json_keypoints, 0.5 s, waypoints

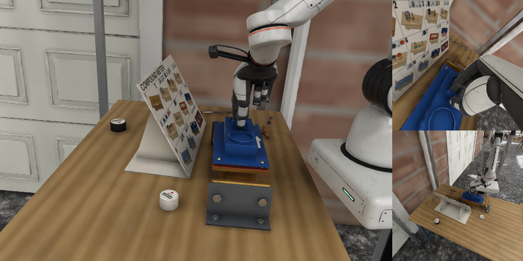R 375 -155 176, 0 -1 -100, -17 -99 1, 6, tips 22 53 176, 33 80 178, 8 80 177, -14 61 80, -31 59 72. Base. Camera 623 690 516, -13 -91 -40, -99 12 6
{"arm": {"points": [375.1, -154.1, 295.7, 376.9, -142.1, 175.7, 372.5, -167.3, 175.8], "thumb": [21.6, 53.2, 175.8], "index": [32.7, 80.2, 177.7], "middle": [8.3, 79.9, 177.0], "ring": [-14.5, 61.1, 79.5], "little": [-31.1, 59.1, 72.2]}, "base": [0.0, 0.0, 0.000]}

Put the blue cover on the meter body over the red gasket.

{"arm": {"points": [374.5, -154.5, 286.2, 375.9, -145.1, 166.2, 372.5, -164.8, 166.3], "thumb": [25.6, 89.2, 159.8], "index": [29.6, 61.9, 170.3], "middle": [7.8, 63.4, 168.7], "ring": [-15.1, 61.1, 78.6], "little": [-30.3, 58.8, 73.0]}, "base": [0.1, -0.1, 0.000]}
